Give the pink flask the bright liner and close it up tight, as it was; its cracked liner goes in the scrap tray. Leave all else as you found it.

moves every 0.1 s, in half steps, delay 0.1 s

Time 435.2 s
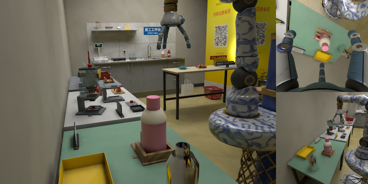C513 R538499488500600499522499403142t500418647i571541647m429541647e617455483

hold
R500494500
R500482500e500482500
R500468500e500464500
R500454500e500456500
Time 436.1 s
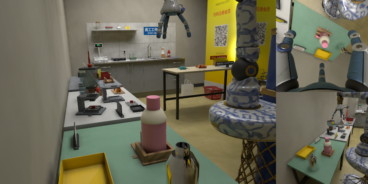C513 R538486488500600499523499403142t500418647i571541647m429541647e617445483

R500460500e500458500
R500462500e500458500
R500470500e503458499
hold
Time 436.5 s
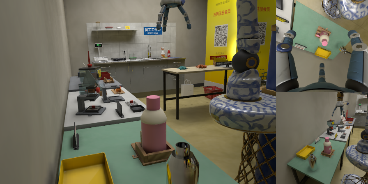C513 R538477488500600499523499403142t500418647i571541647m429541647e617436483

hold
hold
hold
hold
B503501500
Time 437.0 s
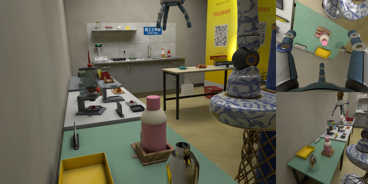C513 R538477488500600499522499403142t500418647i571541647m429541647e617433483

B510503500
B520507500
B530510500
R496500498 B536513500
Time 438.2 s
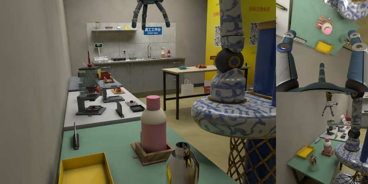C513 R512477472500600499522499403142t500418647i571541647m429541647e591433467

hold
hold
hold
R500502500500508500500
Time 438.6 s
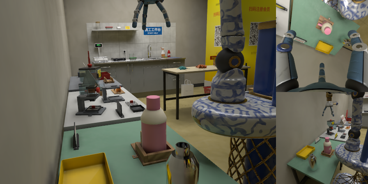C513 R512477472500600499522499403142t500418647i571541647m429541647e592433467

R500514496500544500500t500506500i495497500m505497500
R502530492503582499500t500512500i490494500m510494500
R502550488503600499500t500505501i494496502m506496502
R502566483500604500500t500517503i477487504m523487504
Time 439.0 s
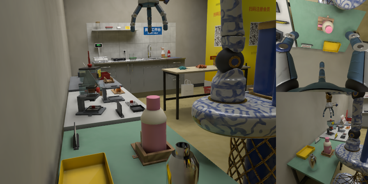C513 R513481471500600500482500402130t500427647i563536647m437536647e592433467

R502574483499606502500t500500499i498499499m502499499
R503574481501606503500t500498498
R503574481501606503500t500496498i508505497m492505497
R503574481499606502500t500515501i482490500m518490500
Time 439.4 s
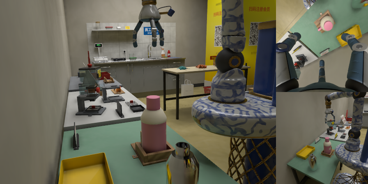C513 R513497467500600500418500443121t500429647i558534648m442534648e594433466

R503574481499604502500t500501499i501501499m499501499
R503572481500604500500t500496499i505503499m495503499
R503572481500606500500t500492499
R503574481501606503500
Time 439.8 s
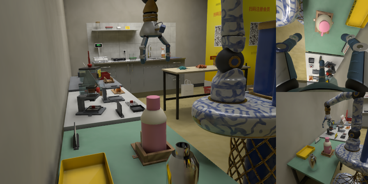C513 R513513463501600500402501518119t500431647i558534647m442533647e593433466

R505574482501604503500
R503572481499604502500
R503572481499606502500
R502570483499606502500
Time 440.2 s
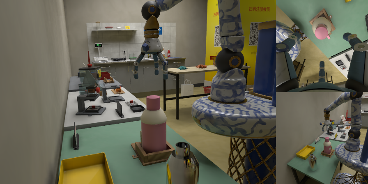C513 R514529459501600500442500582123t500430647i560535647m440535647e589433466

R503556486501606503500
R501538489501598503500
R503520495499562502500
R501506498
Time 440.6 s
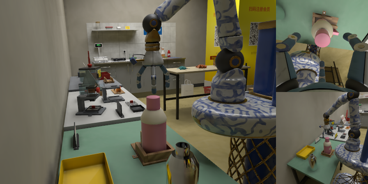C513 R514541456500600500511500599124t500430647i560535647m440535647e583434465

hold
hold
hold
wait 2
R499512502500516500500
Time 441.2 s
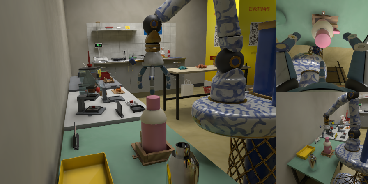C513 R514541456500600500515500599124t500430647i560535647m440535647e582434465

R496526503500530500500
R497542501500534500500
R497552501500534500500
R498558499502534501500
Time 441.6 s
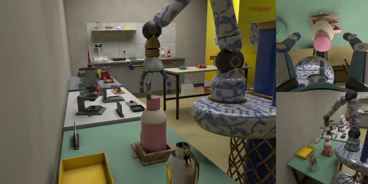C513 R514548457500600500535500594124t500430647i560535647m440535647e579435465

R500558500502536501500
R500558500499536502500
R500558500499534502500
R503558499500534500500
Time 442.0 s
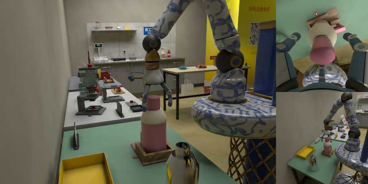C513 R513561457500600500559500581124t500430647i560535647m440535647e569438464

R501556498500534500500
R500546500499534502500
R499532502501532503500t500504500i498499500m502499500
R502516501502522501500t500510500i493496500m507496500
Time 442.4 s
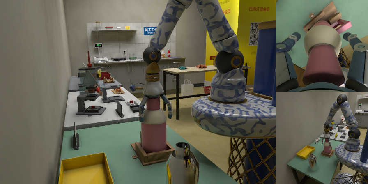C513 R513572457500600500577500564123t500430647i560535647m440535647e560442462

R501504498500508500500t500512500i490494500m510494500
R500500500t500509500i502501500m510494500
Rt500496500i499499500m500499500
Rt500506501i484490500m513492500
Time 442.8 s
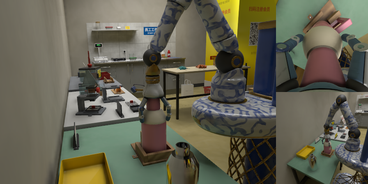C513 R513573457500600500581500558110t500438647i556533647m447531647e558442461

Rt500519500i468481497m527484498
Rt500529498i461477493m538478493
Rm538479493
R498500499500496500500
R500500500500474500500
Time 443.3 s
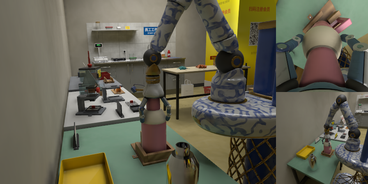C513 R513573457500600500581500559106t500438647i553530647m448529647e558442461

R501500498500448500500
R501498498500422500500m538480493
R501498498500402500500e497500528
R499500497500394500500
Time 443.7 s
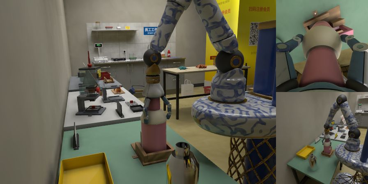C513 R514573457500600500540500592106t500438647i553530647m448529647e558442465

R498500499500394500500
R498500499500394500500
R501500498498394499500
R501500498498394499500
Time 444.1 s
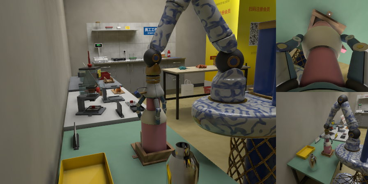C513 R513573457500600500472500596106t500438647i553530647m448529647e558442468

R501500498500396500500
R501500498500396500500e498506530
R501500498499396497500
R501500498499394497500
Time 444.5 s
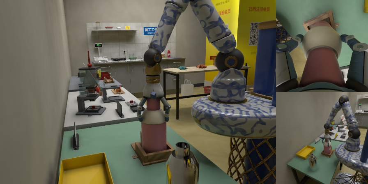C513 R513573457499600500413499549105t500438647i553531647m448530647e557443474

R501500498500394500500
R502500496500396500500
R501500498499396497500e492510537
R501500498499396497500
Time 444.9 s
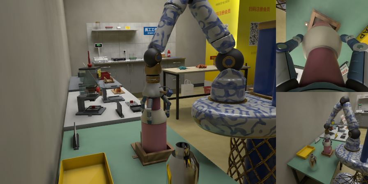C513 R513572457499600500404499473105t500438647i552530647m448529647e557444480

R501500498500396500500
R504500497500394500500e494514537
R503500499501394498500
R501500498501396498500
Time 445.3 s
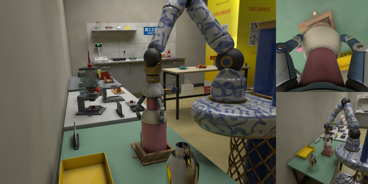C513 R513572457499600500451500413105t500438647i552530647m448529647e556447488

R501500498501396498500
R501500498500396500500e492524545
R503500499500396500500
R500500500501394498500i463480494
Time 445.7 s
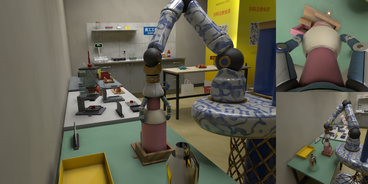C513 R513572457500600500526500404105t500438647i553530647m448529647e554451497

R501500498501394498500
R501500498500396500500
R500502500500398500500e491532538
R498500499500412500500
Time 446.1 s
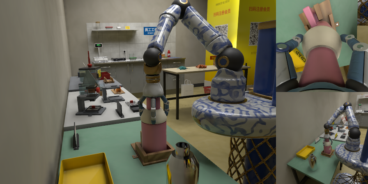C513 R514572457500600500587500450105t500438647i553530647m448529647e553457505

R498500499500434500500t500521500i471484497m528484497
R499502497500464500500t500507501i490494501m510494501
R499500497t500499500i501500500m499500500
R498498499t500499500
